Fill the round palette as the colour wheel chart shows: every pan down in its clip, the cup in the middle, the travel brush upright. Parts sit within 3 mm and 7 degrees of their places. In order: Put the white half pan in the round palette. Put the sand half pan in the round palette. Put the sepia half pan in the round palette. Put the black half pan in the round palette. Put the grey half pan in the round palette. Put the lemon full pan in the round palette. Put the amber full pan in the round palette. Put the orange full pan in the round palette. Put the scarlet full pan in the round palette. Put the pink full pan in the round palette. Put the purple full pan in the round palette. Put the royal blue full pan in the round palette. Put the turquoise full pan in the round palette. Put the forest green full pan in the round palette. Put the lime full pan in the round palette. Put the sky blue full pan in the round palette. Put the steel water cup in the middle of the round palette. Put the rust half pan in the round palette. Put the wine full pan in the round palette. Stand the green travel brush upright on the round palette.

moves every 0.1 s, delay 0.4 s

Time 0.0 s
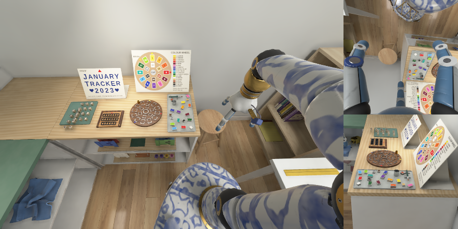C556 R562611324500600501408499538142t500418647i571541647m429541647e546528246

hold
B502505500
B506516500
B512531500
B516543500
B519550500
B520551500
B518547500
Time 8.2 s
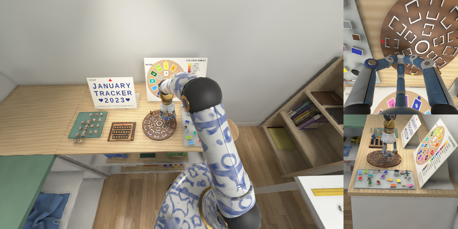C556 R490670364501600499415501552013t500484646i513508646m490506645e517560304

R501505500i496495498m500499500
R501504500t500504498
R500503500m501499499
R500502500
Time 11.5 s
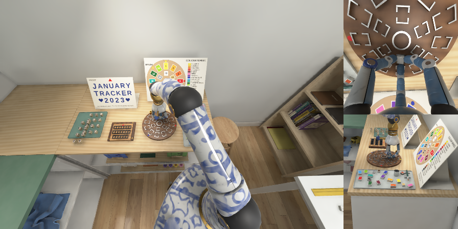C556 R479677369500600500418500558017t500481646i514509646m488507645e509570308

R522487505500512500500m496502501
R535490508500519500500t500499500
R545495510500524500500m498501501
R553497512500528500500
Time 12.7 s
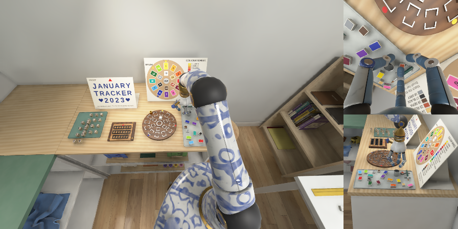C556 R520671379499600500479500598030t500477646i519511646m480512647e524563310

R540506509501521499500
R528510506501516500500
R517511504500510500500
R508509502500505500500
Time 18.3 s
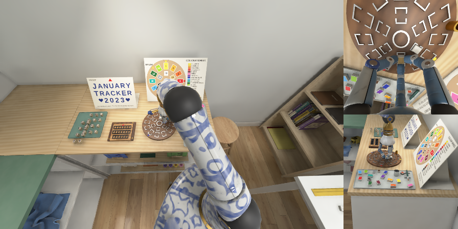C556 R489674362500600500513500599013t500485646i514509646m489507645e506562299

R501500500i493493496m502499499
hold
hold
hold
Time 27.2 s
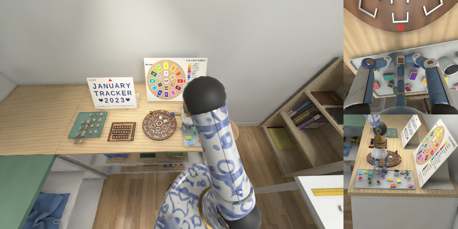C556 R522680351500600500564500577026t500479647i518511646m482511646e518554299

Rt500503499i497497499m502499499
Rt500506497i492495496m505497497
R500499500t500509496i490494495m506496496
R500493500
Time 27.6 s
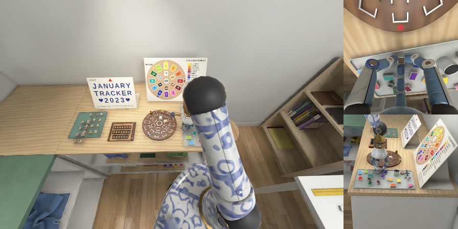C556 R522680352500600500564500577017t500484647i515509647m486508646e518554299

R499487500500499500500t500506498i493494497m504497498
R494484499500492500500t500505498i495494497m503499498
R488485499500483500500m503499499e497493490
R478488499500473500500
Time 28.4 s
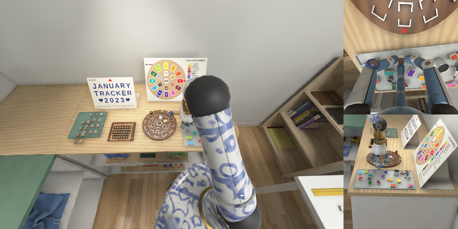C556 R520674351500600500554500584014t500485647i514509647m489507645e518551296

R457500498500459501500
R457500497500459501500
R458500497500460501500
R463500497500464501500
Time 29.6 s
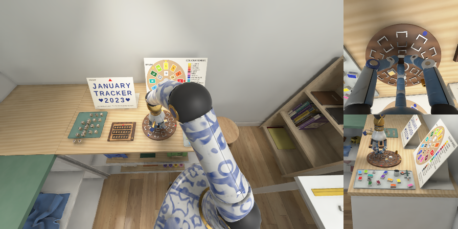C556 R477672348500600500422500563013t500485646i514509646m490506645e510556296

hold
R501501500
R501501500
hold
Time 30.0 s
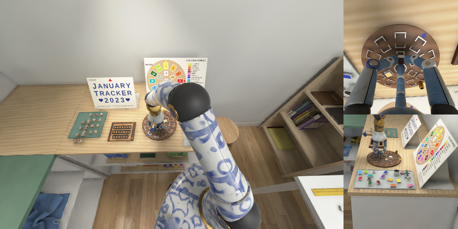C556 R476674348500600500421500561014t500485647i514509646m489507645e510557297

hold
hold
R501501499
R501502498500499500500
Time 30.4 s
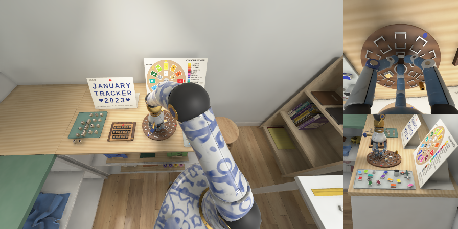C556 R477675348500600500421500561014t500485647i514509646m489507645e509557297

R501503498
R501503499
R500504500
R500505500
R500504500
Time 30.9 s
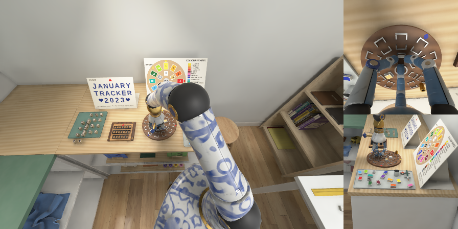C556 R477676347500600500420500561014t500485647i514509646m489507645e509557297

hold
Rt500507497i494493497m503499499
Ri493492496m504498498
Rt500508497i492492496m505498498
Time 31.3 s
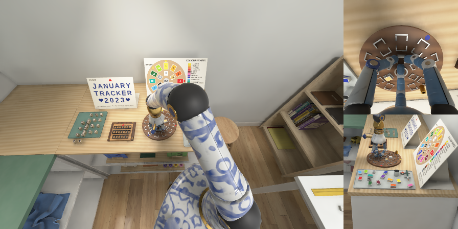C556 R477677347500600500420500560013t500485647i514509646m489507645e509558298

hold
Rt500508496
hold
R500500500
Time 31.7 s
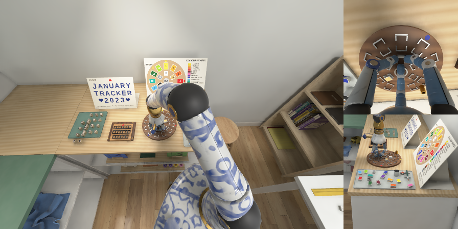C556 R477677347499600500420500560013t500485647i514509646m489507645e509558298

hold
hold
hold
R500501500t500507497i493493496m503498498
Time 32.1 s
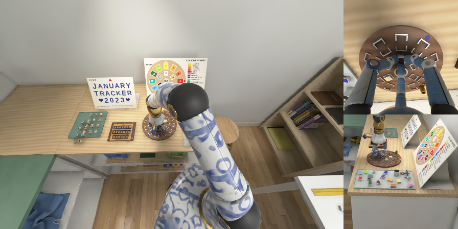C556 R477677347499600500420500560013t500486646i514509646m490507645e509558298

R500502500t500503499i497497499m501499500
Rt500499500i501500500m499500500
Ri501501500m499501500
R500500500t500499499i502501500m499502499
R500498500t500498500i503502501m498502500
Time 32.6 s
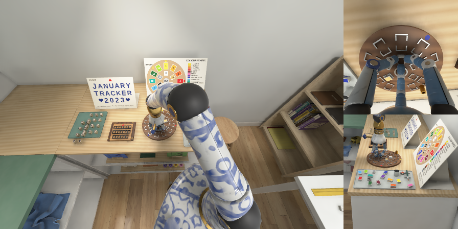C556 R477677347499600500420500560013t500485647i514509646m490507645e509558298

R500494500t500495499i505503500m496503500
R502489500t500494500i505503500m494503501
R512489498500498500500t500496500i503501500m494503501
R525492496500496500500
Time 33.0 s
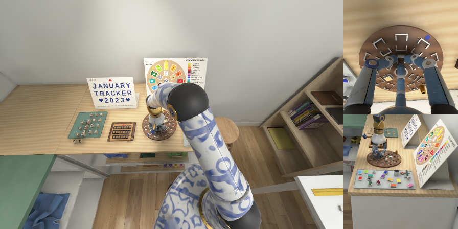C556 R477677347499600500420500560017t500483647i515509646m488508645e509558298

R538495495500494500500m497501501
R546497494500492499500
R553499492500491499500
R558500491499490500500
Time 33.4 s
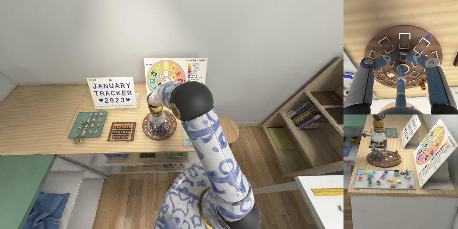C556 R480674347500600500419500559028t500477647i520512646m482511646e511556297

R560499491499490500500
R561499491499490500500
R560500491500491499500
R558500492500491499500
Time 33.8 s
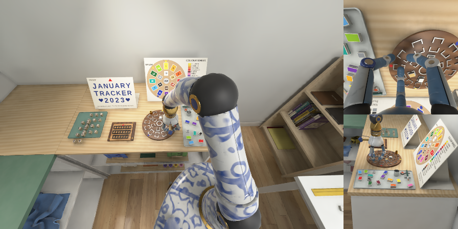C556 R500673344500600501413500549030t500477647i520512646m480512647e521549296

R551501493499492499500
R543502494499493500500
R530505496500495500500
R520506497500497499500
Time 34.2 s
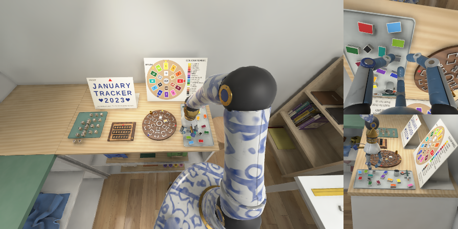C556 R525673341500600501407500537030t500477647i520511646m480512647e536545294

R510505499500498499500
R504503499
R500502500
hold
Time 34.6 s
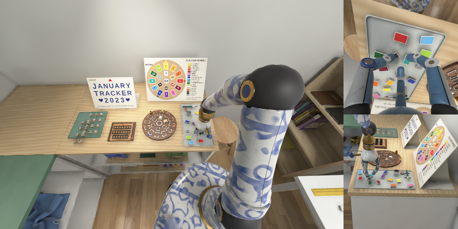C556 R541674339499600500404499528030t500477647i520511646m480512647e546543294

R500501500
hold
hold
hold
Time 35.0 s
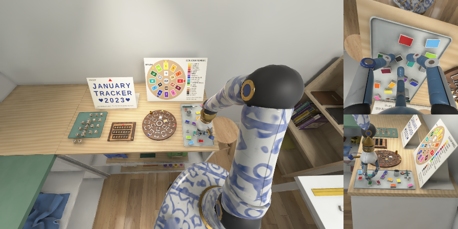C556 R543676339500600500404500527030t500477647i520511646m480512647e547544295

R501500500t500502499i498499499m502499499
R502502501500501500500t500505498i494497497m506496497
R501506501t500501500i499500500m501499500
R500509500t500503499i497498499m504498499
R500508500t500505499i494496498m506497498
R500506499t500499501i501501501m498501501
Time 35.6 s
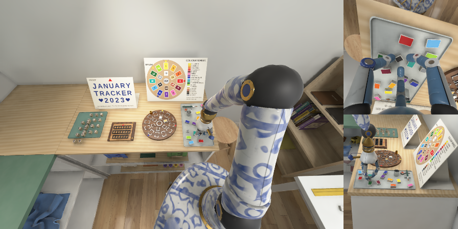C556 R543676339500600500404500527028t500478646i519511646m481511646e547544295

Ri503502502
R500501500t500495501
Rt500498500
hold
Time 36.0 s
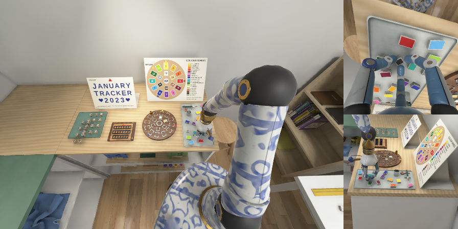C556 R544679339500600500404500527016t500483645i514508644m487508644e547546297

Rt500502500i498499500m502499500
Rt500504500i496498500m504498500
hold
Rt500504500i496497500m504498500
Rt500504500i496497500m504498500
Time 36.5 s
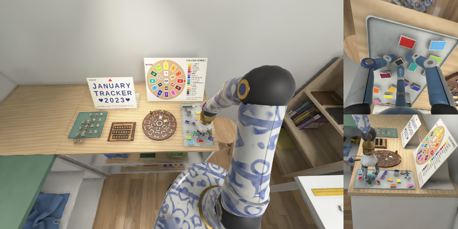C556 R544680339500600500404500527026t500478646i518511646m482510646e547547298

Rt500501500i499499500m501499500
Rt500503498i496498497m505496497
Rt500506496i493496495m508494494
R500499500t500506497m508494495
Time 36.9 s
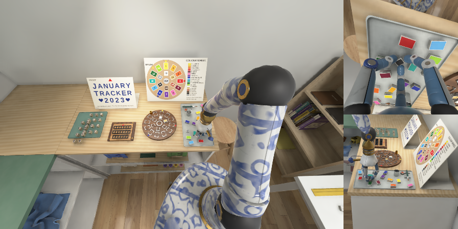C556 R544680339500600500404500527017t500483646i514508647m486509647e547547298

R500493500i495498498m506495497
R499486500t500504499i497499499m504496498e496493490
R491483501500502500500
R480483503500503500500
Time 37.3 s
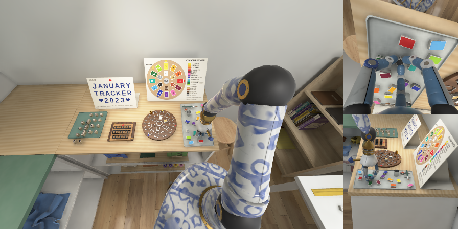C556 R544680339500600500404500527013t500484646i511506645m487508646e547547298

R467488507500505500500
R457493509500507500500
R448497510499508500500t500505498i497498499m506495497
R444499511500508500500t500506498i496498499m506494497
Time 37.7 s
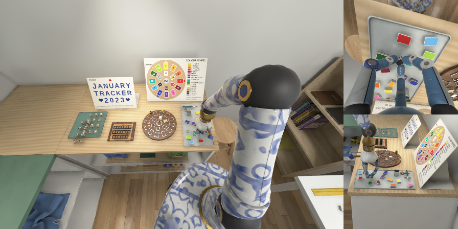C556 R541674339500600500404500529014t500483646i511506645m487508646e546544295

R441500512500508500500t500506497i495497498m507494496
R442500512500508500500t500507497m508493496
R442500512501508501500i495497497
R442500511501508501500
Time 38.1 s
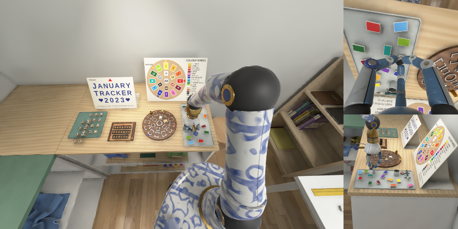C556 R522671343500600500408501538014t500484646i511506645m487508646e537544294

R441500511500508501500
R442500512500508500500
R449501510501508500500e469519502
R459501508501506501500e475516501
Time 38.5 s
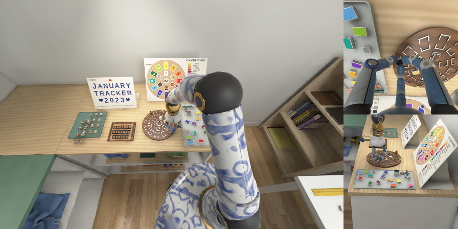C556 R498671348501600500413501549013t500484646i511506645m487508646e524549296

R470502506501504501500
R480503504501503501500t500506497i496498498m506493496
R489505502t500505498i497498499m505494497
R496505501i498499499
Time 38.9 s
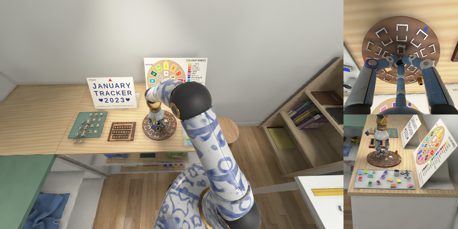C556 R475672352501600499419501559013t500484646i511506645m487508646e511557298

R500504501
R501503500i498499499
R501503499
hold
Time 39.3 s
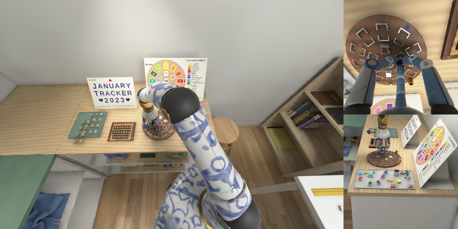C556 R467673353500600500421500561014t500484646i511506646m487508646e505562299

R500501500
R500501500
hold
hold
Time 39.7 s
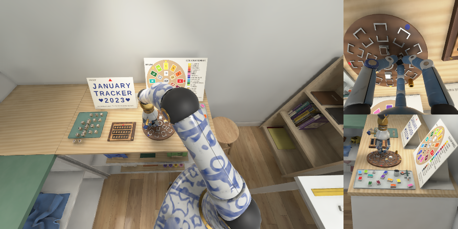C556 R467675353500600500421500561014t500483646i511506646m487508646e505563299

hold
R500502500500501500500
R500504500
R500506500500501500500
R500505500
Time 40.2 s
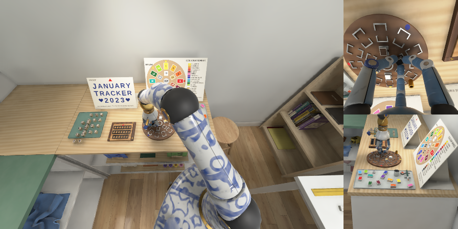C556 R467675353500600500421500561014t500483646i511506646m487508646e505563300

R500504500
Rt500506497i498498499
hold
Rt500507497i497498499m505494497
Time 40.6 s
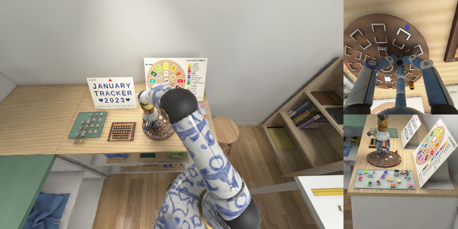C556 R467677353500600500422500562014t500483646i511506646m487508646e504564300

Ri496498498m506493496
Rt500508497m507493496
hold
hold
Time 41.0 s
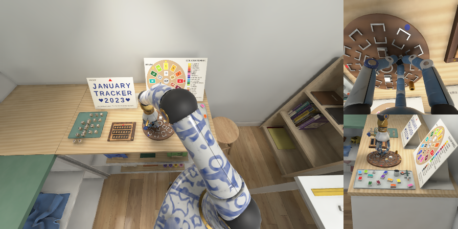C556 R467677353500600501422500562014t500483646i512506646m487507646e504564300

R500500500t500508496
hold
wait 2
R500501500t500505498i498499499m504496497
R501502500t500501500i499500500m501499500
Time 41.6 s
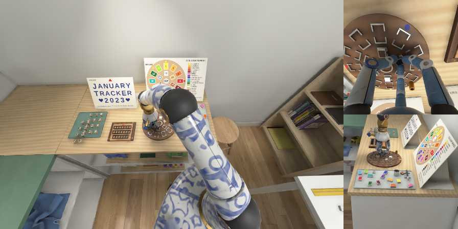C556 R467677353500600500422500562013t500483646i511506645m487507646e504564300

Rt500499500i501500500m499500500
Rt500499500i501501500m498501501
R500500500t500498499i502501499m497501500
R500498500t500498500i502502500m497502501
R500494500t500495500i506504501m493504501
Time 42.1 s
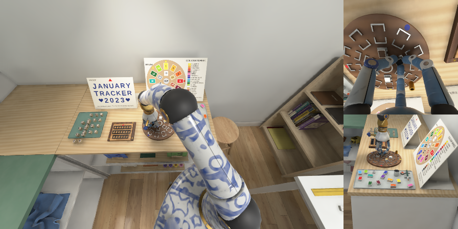C556 R467677353500600500422500562014t500483646i511506646m487508646e504564300

R503489500500501500500t500496500i506504501
R513489498500503500500t500498500i505503501m497502500
R526492496499505500500
R539496493499508500500
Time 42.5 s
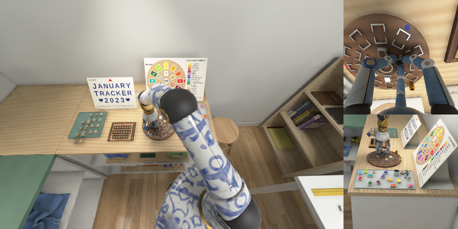C556 R467677353500600500422500562019t500480646i513507645m485509646e504564300

R548498492500511500500i501501500
R556499490500513500500
R560499490499513499500
R563499490499513499500
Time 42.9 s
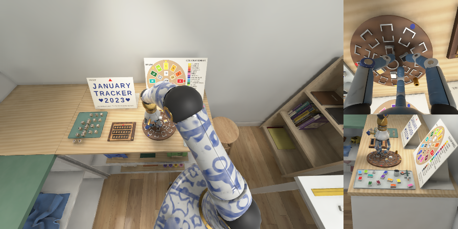C556 R473674352500600500424500565029t500477646i519511646m480511646e508560299

R562500490500513499500
R554501491500511500500
R544502493499509500500
R532504495499507499500
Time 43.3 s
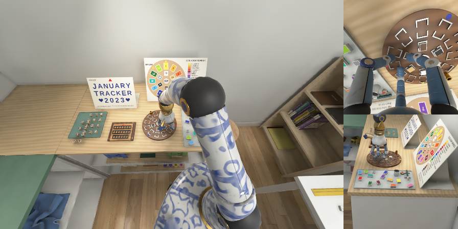C556 R495673349500600500437499577030t500477646i520511646m481511646e518552297

R521506496499505499500
R510505498
R504503500
R500502500
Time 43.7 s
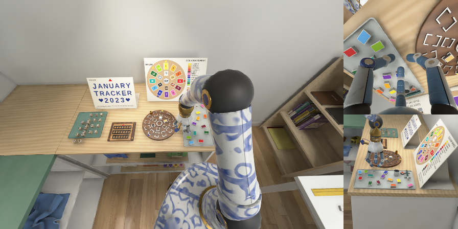C556 R518673346499600500450499587030t500477646i520512646m481511646e528547296

hold
R500501500
hold
hold
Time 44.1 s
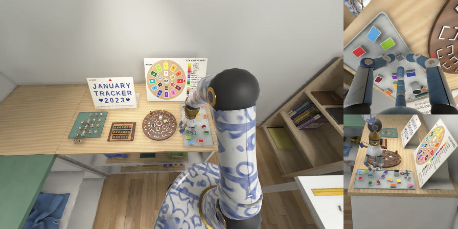C556 R524675345500600500454500589030t500477646i520512646m481511646e531547297

hold
R499500500t500501500i498499500m502499500
R499502500501501500500t500505499i494497498m506496498
R499506500t500501500i499499500m501499500
